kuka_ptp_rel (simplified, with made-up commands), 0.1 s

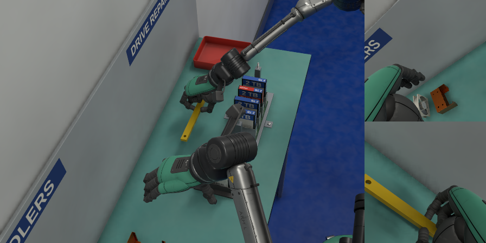R joints -55 143 44 92 73 -38 67, 633 -190 42, 2 1 -100, 100 0 2, 5, tips 18 33 106, 18 60 108, 6 45 62, -10 42 56, -22 41 51. L joints 92 53 -51 110 68 -99 46, 523 211 272, 0 0 -100, -100 0 0, 96, tips 15 12 123, 21 -106 124, 4 -106 125, -13 -107 122, -28 -104 102. Torso joints 222. Camera 304 638 1044, 27 -59 -76, -94 -32 -9

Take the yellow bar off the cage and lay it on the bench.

R: PTP_REL {A1 -1.39, A2 0.46, A3 -0.29, A4 -0.57, A5 -1.81, A6 0.81, A7 1.67}
R: GRIP(0.0)
